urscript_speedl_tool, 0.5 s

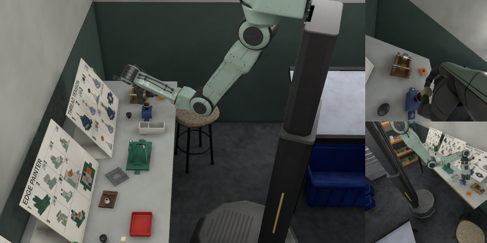R -181 1219 1543, 0 100 -1, 51 1 86, 8, tips 23 36 128, 28 74 130, 8 52 83, -13 48 74. Base. Camera 1313, 0 66 75, 100 1 0

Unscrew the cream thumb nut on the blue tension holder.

speedl(in_tool([0.002, 0.003, 0.000, -0.01, -0.01, -0.79]), a=5)
rq_move(255)
set_thumb([0.000, 0.000, 0.000])
set_index([0.000, 0.000, 0.000])
set_middle([0.000, 0.000, -0.008])
set_ring([0.000, 0.004, -0.010])
set_base([0.000, 0.000, 0.000])
